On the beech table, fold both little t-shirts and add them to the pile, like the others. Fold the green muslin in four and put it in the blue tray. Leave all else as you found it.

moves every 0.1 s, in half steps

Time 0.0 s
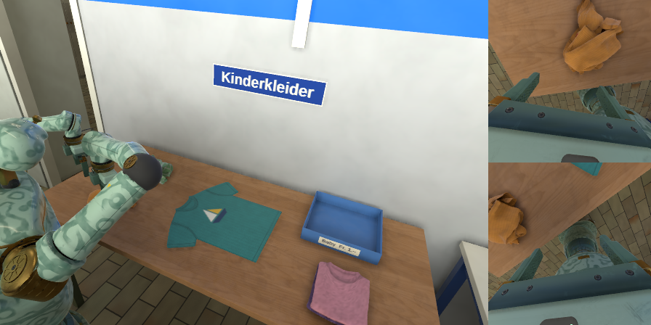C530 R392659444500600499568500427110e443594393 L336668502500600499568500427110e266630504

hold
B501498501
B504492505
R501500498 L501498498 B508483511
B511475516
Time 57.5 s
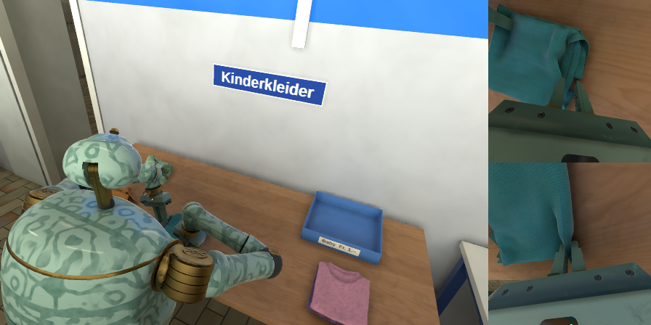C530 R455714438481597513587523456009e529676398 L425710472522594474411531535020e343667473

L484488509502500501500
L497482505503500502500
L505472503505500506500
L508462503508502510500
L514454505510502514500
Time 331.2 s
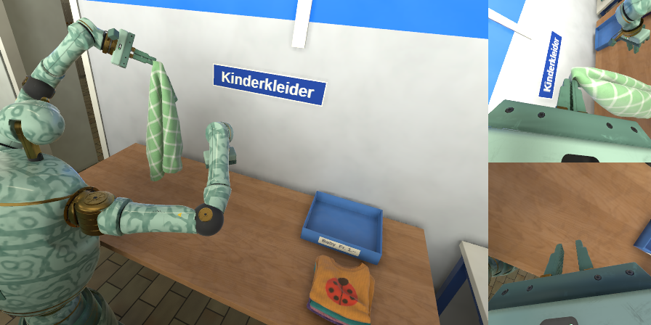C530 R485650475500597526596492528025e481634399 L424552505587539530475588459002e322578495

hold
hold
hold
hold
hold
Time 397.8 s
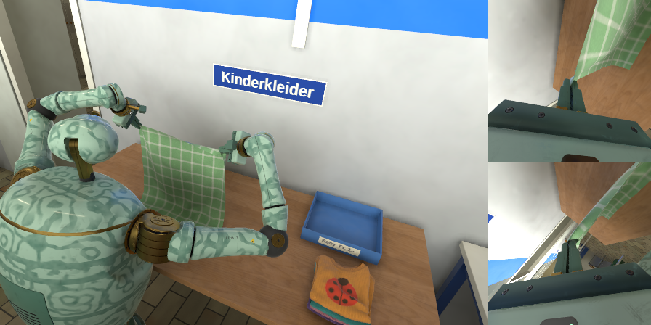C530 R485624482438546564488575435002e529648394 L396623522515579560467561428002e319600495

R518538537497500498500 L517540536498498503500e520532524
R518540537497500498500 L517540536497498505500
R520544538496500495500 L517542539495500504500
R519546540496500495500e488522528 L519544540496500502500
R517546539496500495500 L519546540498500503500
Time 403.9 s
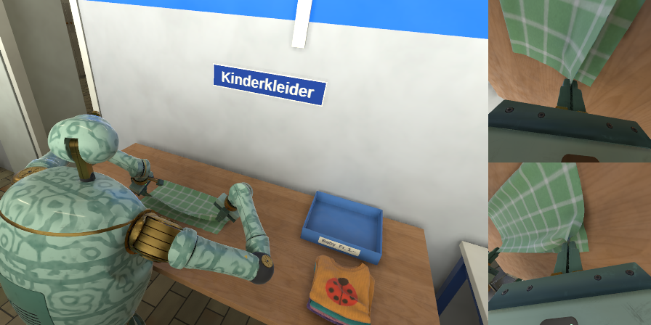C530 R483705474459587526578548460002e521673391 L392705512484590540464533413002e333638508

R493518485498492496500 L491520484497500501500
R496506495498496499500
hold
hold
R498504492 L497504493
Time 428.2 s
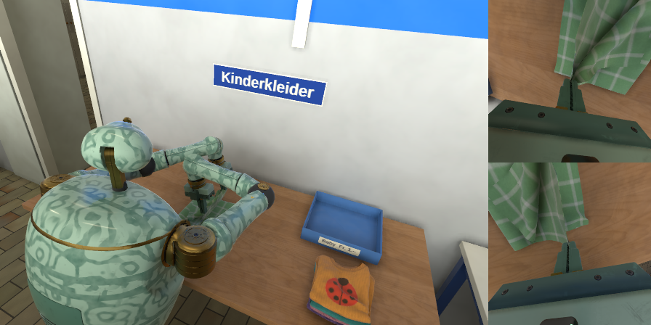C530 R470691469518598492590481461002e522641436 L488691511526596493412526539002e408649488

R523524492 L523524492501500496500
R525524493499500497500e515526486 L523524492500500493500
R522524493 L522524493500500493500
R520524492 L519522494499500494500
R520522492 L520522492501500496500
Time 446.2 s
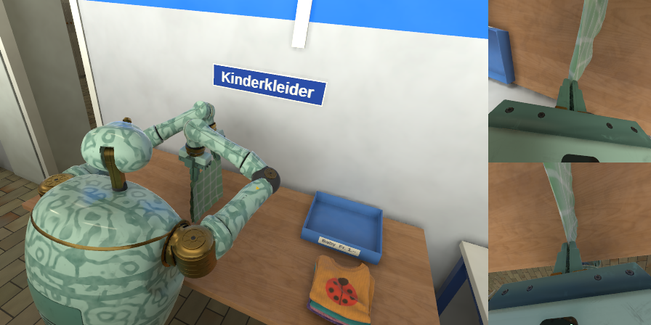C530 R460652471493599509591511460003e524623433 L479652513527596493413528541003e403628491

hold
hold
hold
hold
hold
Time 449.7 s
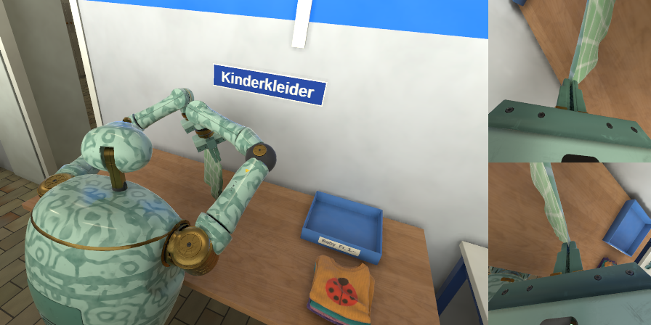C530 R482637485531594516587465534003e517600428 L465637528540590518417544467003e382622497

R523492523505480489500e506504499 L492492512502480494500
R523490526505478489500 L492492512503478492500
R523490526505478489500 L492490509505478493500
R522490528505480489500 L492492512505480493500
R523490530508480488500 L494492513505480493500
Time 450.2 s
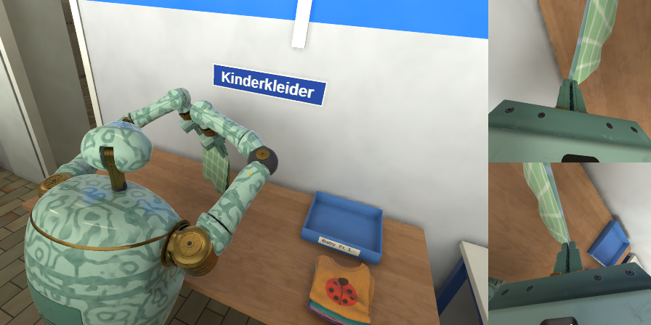C530 R488635492536590526575456549003e519603429 L463635531542586529428551453003e379621498

R523492533508480488500 L494492513505478493500
R523492533508478488500 L495490511505478493500
R523492533507478490500 L496492512505478493500
R522492535508478491500 L496492512506478492500
R523492538510478490500e507550515 L496492512507478493500
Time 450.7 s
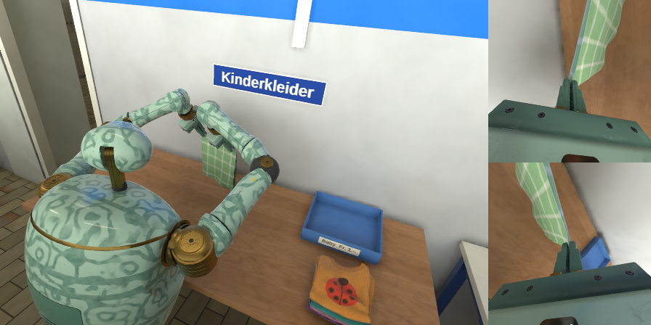C530 R494633502537584539560446559003e522612431 L462633534540582541442557442003e377620498

R523492538510478490500 L498492510506478495500
R524494539510478490500 L499494512506478495500
R524494539511478491500 L502494511509476494500
R523494540511478491500 L502494511509476494500
R522494542510478492500 L501494513509478494500
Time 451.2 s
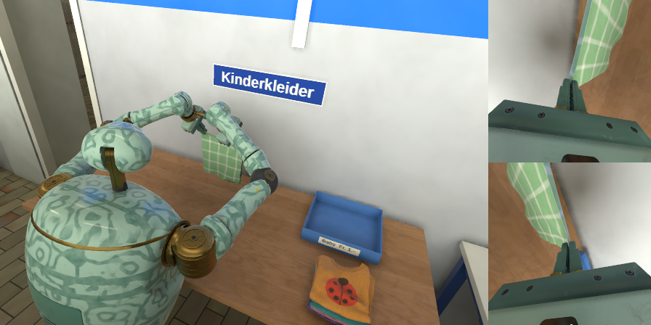C530 R501632513533578554542437565003e522625435 L462632538534577554459564435003e378619497

R521494544510478492500 L501496513509478494500
R520494541513480492500 L502496511508478496500
R515496525509488494500 L501496506507486497500
hold
hold
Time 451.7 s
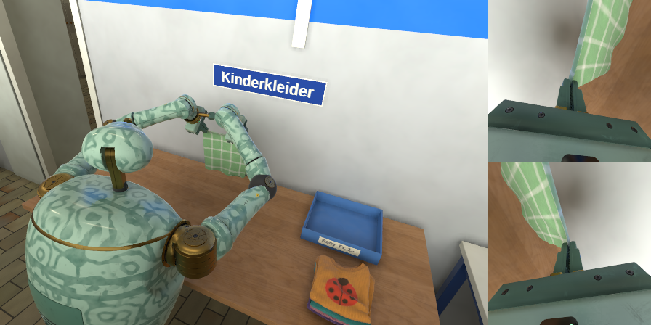C530 R505631521528572563529431566003e522631436 L463631540529572564471570435003e380618497

R498498499
hold
hold
hold
hold
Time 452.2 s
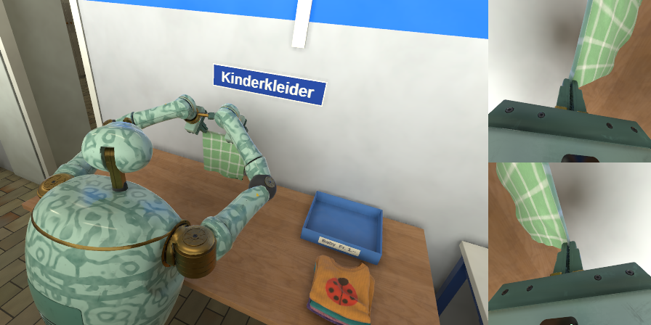C530 R504631522528572563529431566003e522631436 L462631540529572564471570435003e380618497

hold
hold
hold
B500497500
B500492500
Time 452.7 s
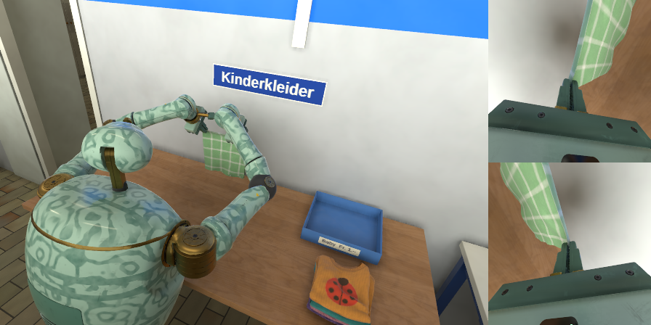C530 R504631522529572563529431566003e523631436 L463631540529572563471570435003e380618496

B500486500
B500480500
B500473500
B499466500
B499460501
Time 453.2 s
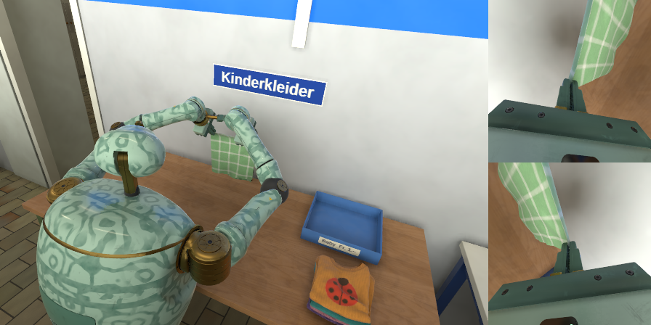C530 R516631516529572563529431566003e534631430 L474631535529572563471570434003e392618491

B500455501
B500451500
B499446500
B499442500
B499438500
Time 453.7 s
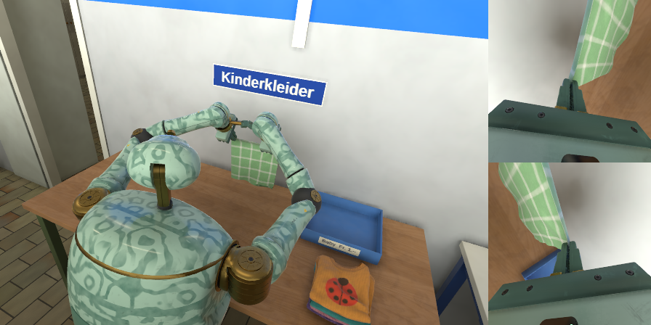C530 R541631505528572563529431566003e559631419 L499631523529572563471570434003e416618479

B499436500
B500435501
B500433500
B499432500
B499432500
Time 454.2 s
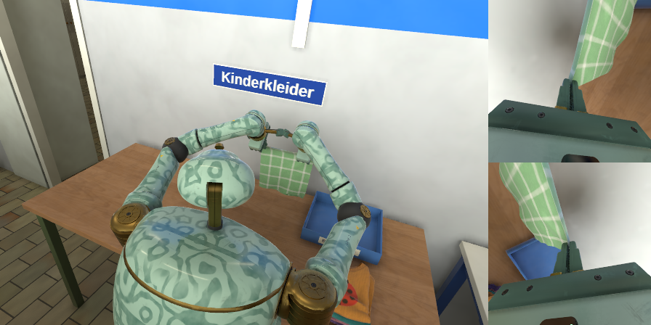C530 R573631490528572563529431566003e591631404 L531631508529572563471570434003e449618464

B499434500
B499435501
B499437501
B500440500
B500443500
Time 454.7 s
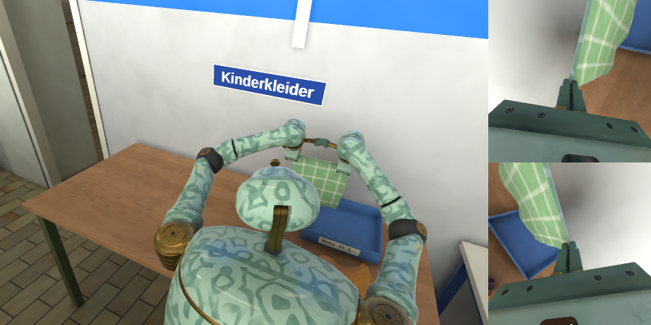C530 R605631475528572563529431566003e623631389 L563631493528572564471570435003e480618450

B499447500
B499452500
B500458500
B500464500
B499469500
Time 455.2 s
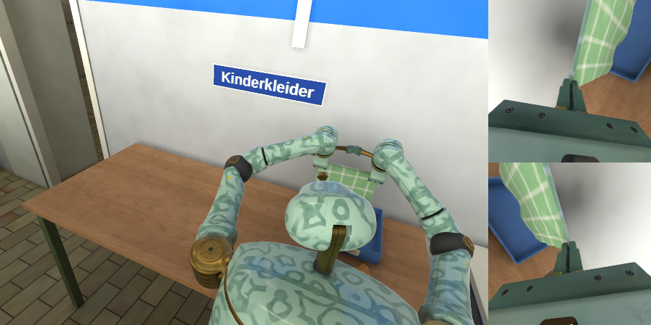C530 R627631465528572563529431566003e645631379 L585631483528572564471570434003e503618439

B499475500
B500482500
B500489500
hold
hold
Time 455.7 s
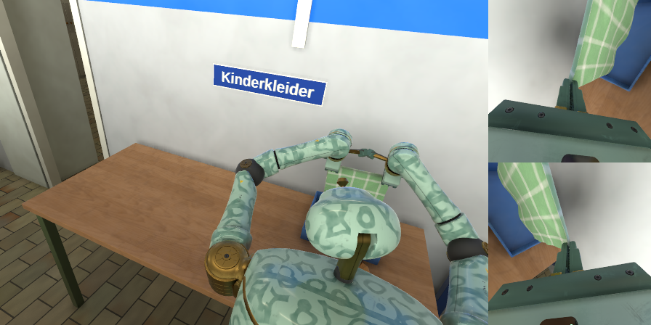C530 R635631461528572563529431566003e653631375 L593631480528572564471570434003e510618436

hold
hold
hold
hold
R498498499 L498498499
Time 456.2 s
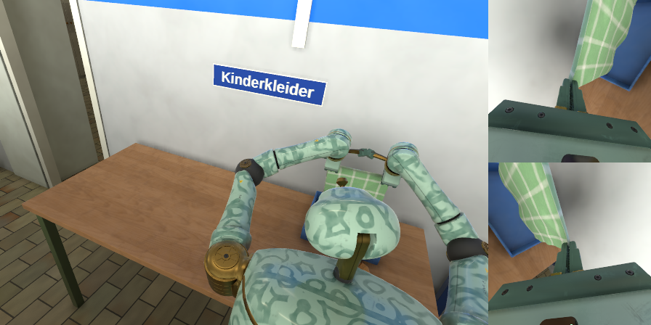C530 R635631461528572563529431566003e653631375 L593631480528572564471570434003e510618436

hold
hold
hold
R507498507503500499500 L506500509503500499500
R516500519507500497500 L514500519506500499500
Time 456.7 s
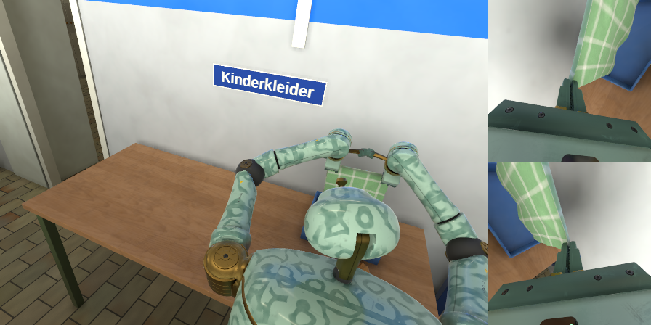C530 R635631462528571564529430565003e653631375 L593631481529571564471570435003e511618436

R519502525507500497500 L517502524507500497500
R517504524507500497500 L517504524507500497500
R517506521505500496500 L516504523505500496500
R517506521506500495500 L516506523505498496500
R516508523507500497500 L516508523507500497500
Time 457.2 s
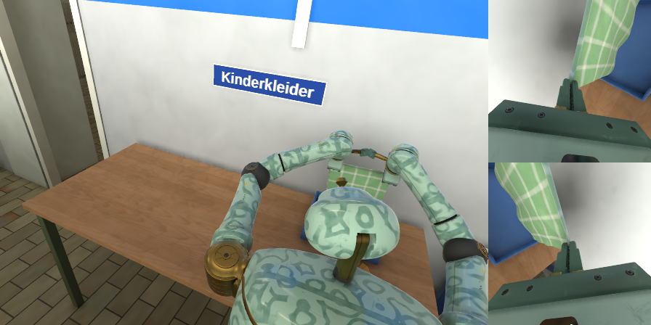C530 R640633469530567568527426561003e652633376 L598633488530567568473574438003e515620435

R514510522507500497500 L514510522507500497500
R515510520505500496500 L512510521505500496500
R514510519505500496500 L512510521505500496500
R512512521 L512510521507500497500
R512514521504500498500 L511512522
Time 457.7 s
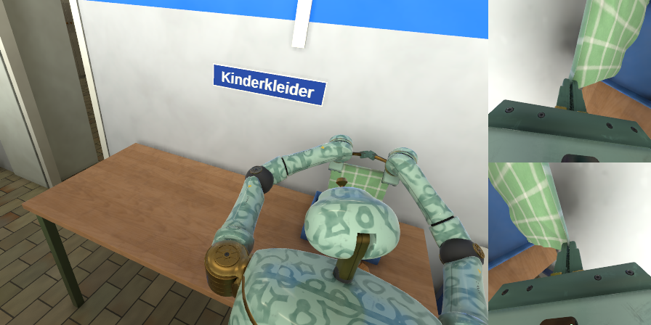C530 R644636475531564570526423558003e651635377 L602636494532563571474577442003e519623435

R512514521504500498500 L511514522504500498500
R512516521504500498500 L511514520504500498500
R511518520504500498500 L509518518504500498500
R509522518504500498500 L508522520
R509526518504500498500 L508526520503500499500
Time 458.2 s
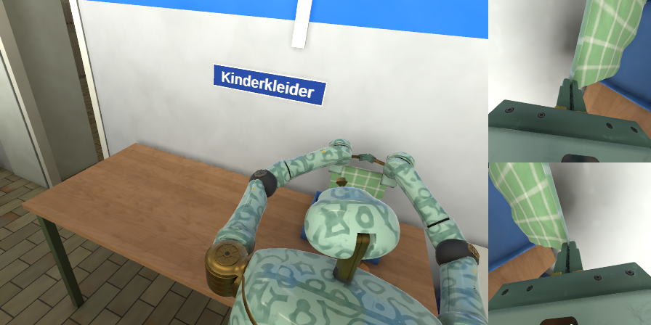C530 R647641481532561573525421556003e649637378 L605641500532561572475579444003e522627435

R509532518 L507530517504500498500
R509534518 L507534517
R507534517503500499500 L507534517503498499500
R509532516504500498500 L507530517503498499500
R509530516 L507528517503500499500
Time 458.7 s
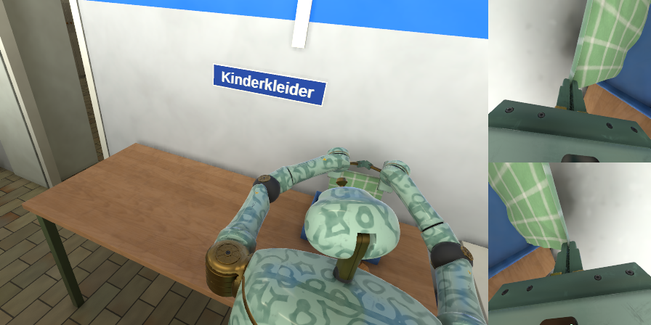C530 R649651486532559574524419554003e648641379 L607650505532559574476580446003e525631434

R507524517 L507524517
R507520517503502499500 L507522517504500498500
R509518518504500498500 L507520517
R509518518504500498500 L507518517
R507516517 L507516517503500499500
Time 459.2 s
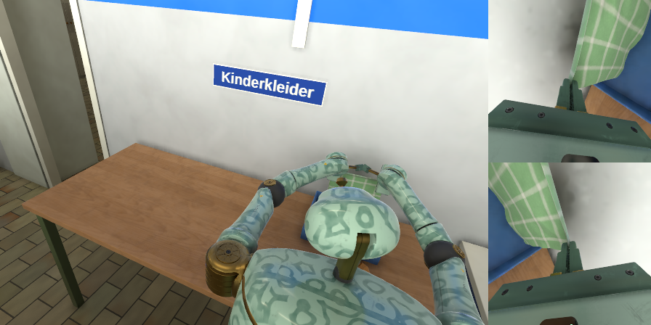C530 R651656492533557575523418552003e644642380 L609656510533558575476582447003e529634432

R509516516 L507514517
R507512517504500498500 L507512517502500497500
R507510517 L509510516
L504506508
R502500501 L501500503
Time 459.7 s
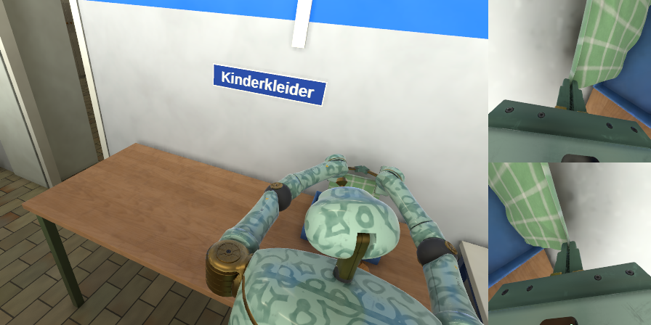C530 R653659496534556576523417551003e640642382 L611660514534556575477583448003e535636430

L498498499502498501500
hold
hold
hold
hold
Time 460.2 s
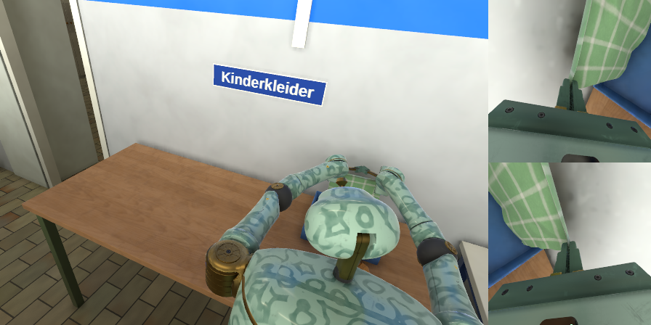C530 R653660495534556576523417551003e640642382 L611660514533556576477583449003e535636430

L498496499
R499496497 L497496498
hold
L498498499
hold
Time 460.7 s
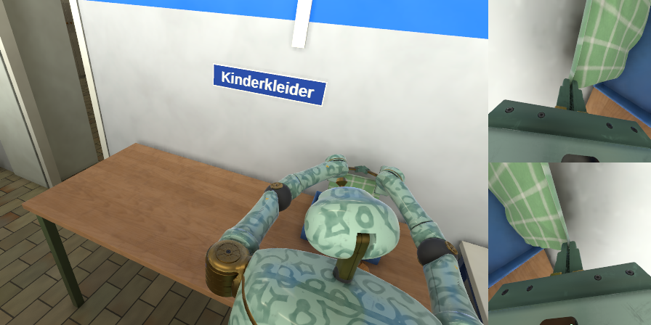C530 R653659495534556576523417551003e641642382 L611659514533556576477583449003e535635430

hold
hold
hold
hold
hold
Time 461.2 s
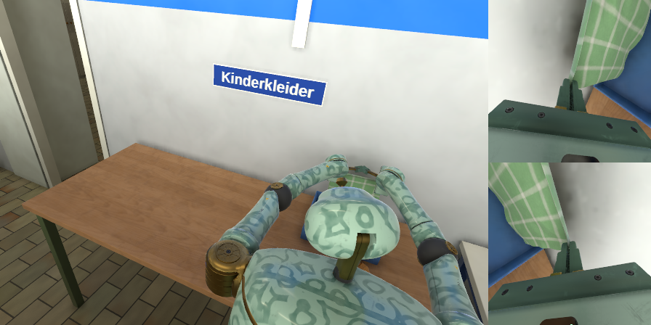C530 R653659495534556576523417551003e641642382 L611659514533556576477583449003e535635430

hold
hold
hold
hold
hold
hold
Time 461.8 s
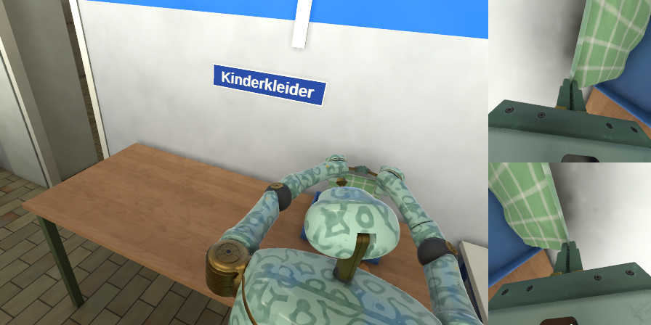C530 R653659495534556576523417551003e641642382 L611659514533556576477583449003e535635430

R491510482493500503500 L491510482494500501500
R483522464488500504500 L481522465489500505500
R481528457485500507500 L478528458485500507500e461506517
R482530456484500509500 L479530456483500507500
R484534457483502507500 L481530457483500507500
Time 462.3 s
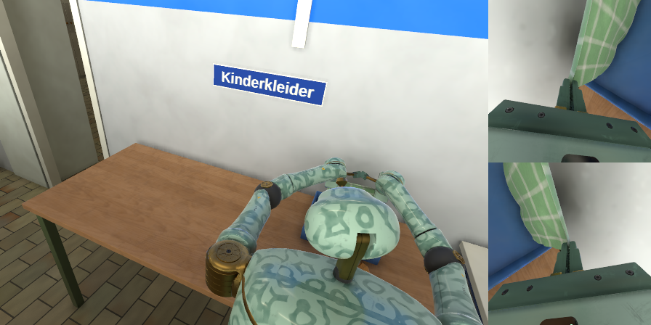C530 R649666486530566569527425560003e646647379 L607666505531566569473576440003e527637434

R482534459483502507500 L480534459483500507500
R483536461483500507500 L480536462482500509500
R485538463480500508500 L482536463479500510500
R485540463479500510500e505506496 L482538463479500510500
R485542463477500508500 L482542463479500510500
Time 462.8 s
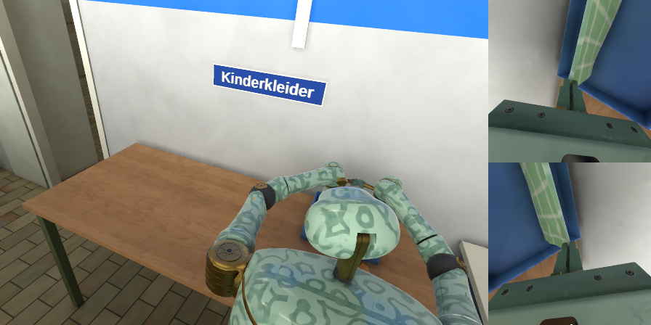C530 R645675477525577558531436571003e648651377 L603675496526577558468563429003e523640435

R485542463477502508500 L483542464479500510500
R486542464478502511500 L483542464478498511500
R485540465479500510500 L484540467479498510500
R487540466479500510500 L484538467479500510500
R486538468480500508500 L486536468482500509500
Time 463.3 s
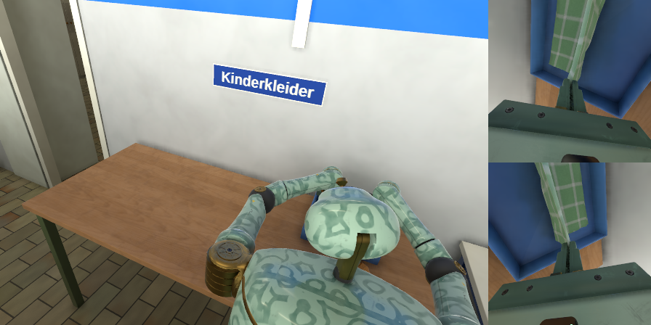C530 R640687467518590540537456582003e648654376 L598687486518590540463544418003e522644435

R487536469480500508500 L486534468482500509500
R488534468480502508500 L486534468482500509500
R487532469483502507500 L486532471483500507500
R488532472484500506500 L487530474484500509500
R489530473483500507500 L487528474484500509500
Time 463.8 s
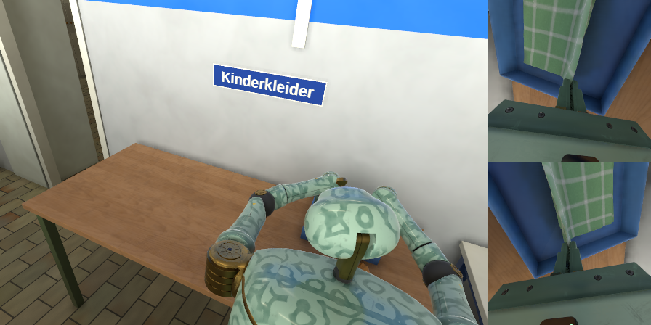C530 R637696460511596525539472588003e647657376 L595696478511596525460528412003e523647434

R489528473484500509500 L488528475485500507500
R490526476485500507500 L489526478485500507500
R490524479487500505500 L489524478485500507500
R490522479488500504500 L489522480488500506500
R492520480488500504500 L491520482488500506500
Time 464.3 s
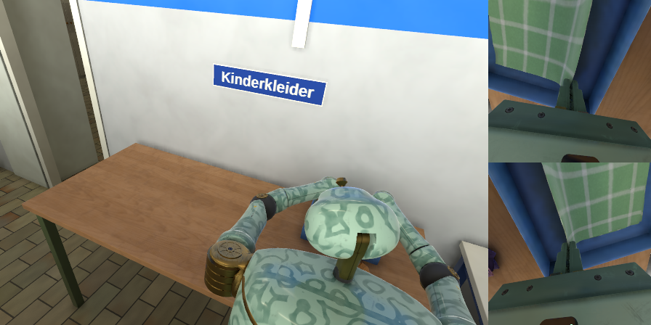C530 R634703454506599513540486590003e646660376 L592703473506599513459514410003e524650433

R494520481487500505500 L491520482488500506500
R493520483489500505500 L493518483489500505500
R493518483489500505500 L491518484489500505500
R494516484491500503500 L493516485489500505500
R494512488492500504500 L494514488492500504500
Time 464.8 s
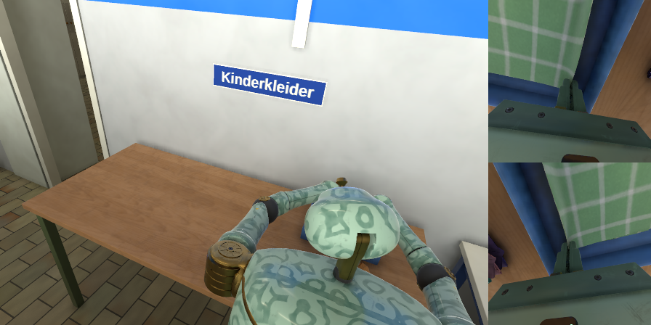C530 R632708450501600503541496591003e644661376 L590708469501600503459503409003e526652432

R497508493
R499502497497500501500
L498498499
hold
R499500497500500500514 L498498499500500500514
